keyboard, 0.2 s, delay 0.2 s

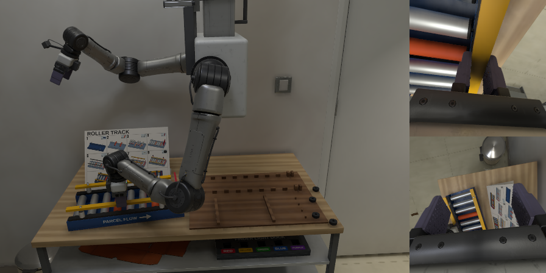R -591 270 1339, -50 87 -2, -3 0 100, 94. L -341 712 1105, 0 100 0, 18 0 -98, 21. Base. Camera 810, -1 37 93, 100 3 0

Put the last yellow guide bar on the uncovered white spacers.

L> d1 f4 x6
